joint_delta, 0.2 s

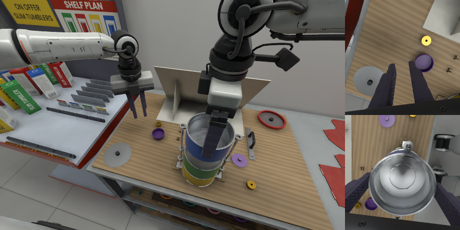R joints 118 17 -101 100 -64 84 -8, 395 -27 242, 0 0 -100, -100 5 0, 122. L joints 104 41 -108 89 -79 82 74, 512 231 139, 0 0 -100, 48 -88 0, 26. Torso joints 360. Base. Head 13 45. Camera 150 18 531, 69 15 -71, 22 -98 0

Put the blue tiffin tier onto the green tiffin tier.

R501500501499501501499488 B500500500
